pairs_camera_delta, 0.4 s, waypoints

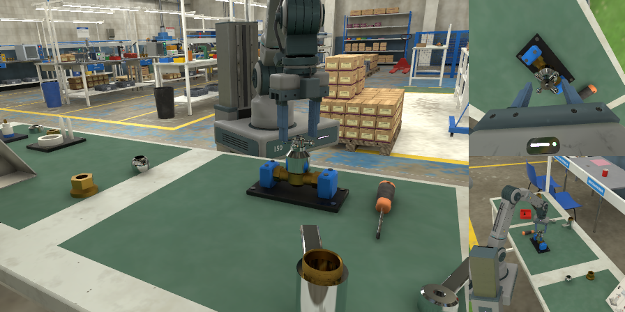R 132 -47 706, 3 95 31, 92 -15 37, 60. Base. Camera 325, -4 -95 -32

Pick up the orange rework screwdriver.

position x=+52 y=-7 z=-5 rotation rx=-11.0 ry=-37.6 rz=-2.0 | base forward=+0 left=+0 turn_left=+0.0
